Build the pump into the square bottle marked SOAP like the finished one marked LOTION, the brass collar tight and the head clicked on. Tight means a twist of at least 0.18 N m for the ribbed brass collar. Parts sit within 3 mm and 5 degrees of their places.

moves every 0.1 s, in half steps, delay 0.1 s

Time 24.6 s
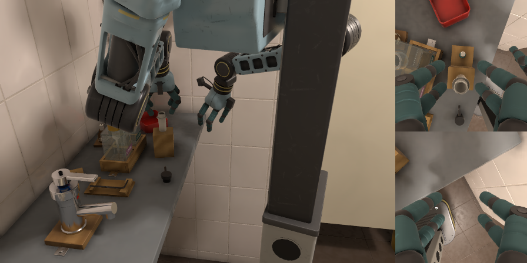C528 R504619501478593529564491577050t519467631i519533631m481533631r481467631e570538439 L465597480495594535599500513043t519529631i519470631m481470631r481529631e458552385

hold
hold
Lt500494500i500506500m500506500r500494500
Lt500488500i500512500m500512500r500488500
Lt500488500i500512500m500512500r500488500
Lt500497499i500504499m500504499r500496499
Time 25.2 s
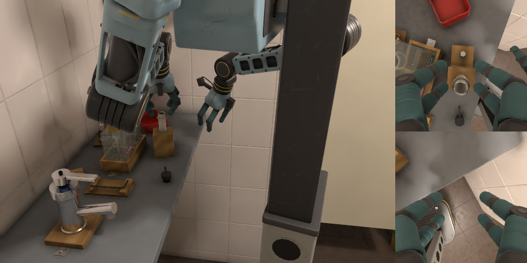C528 R504619501478593529564491577050t519467631i519533631m481533631r481467631e570538439 L465597480495594535599500513028t519521631i519477631m481477631r481522631e458552385

Lt500493498i500511497m500511497r500489497
L500496498t500497499i500504499m500504499r500496499
L500480498t500493498i500510497m500510497r500489497
L500458498t500491497i500513495m500516494r500483494
L500428498t500490496i500514494m500518492r500481492e485490510
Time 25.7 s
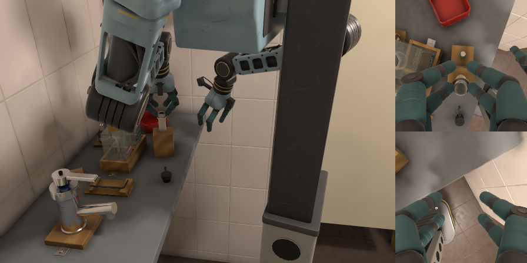C528 R504619501478593529564491577050t519467631i519533631m481533631r481467631e570538439 L465596480495594535599500513008t519513629i519489629m481483630r481516631e458551385

L500404498t500494498i500509496m500518493r500483493e482486516
L496390497t500508504i500489505m500501501r500501501e481482524
L490386501500496500500e482478528
L465394505500490500500m500502501
L440404512500484500500
